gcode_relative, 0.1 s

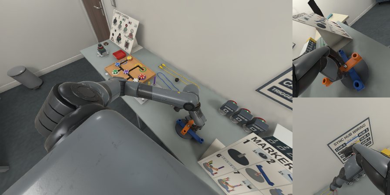R 494 -276 500, 59 67 -45, 70 -70 -12, 96, tips 17 -13 122, 29 106 123, 6 107 125, -18 107 121. L 403 -57 67, 1 3 -100, 20 98 3, 21, tips 17 -25 124, 25 -64 124, 6 -62 124, -14 -43 56. Base. Head 37 57. Camera 105 42 636, 43 33 -84, 61 -79 0

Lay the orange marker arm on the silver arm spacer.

T2 G91 G1 X0.4 Y0.1 Z0.0 A0.0 B0.0 C0.1 S23.1
T2 M100 (thumb) 0.0 1.9 0.0
T2 M100 (index) 0.0 -1.2 0.1
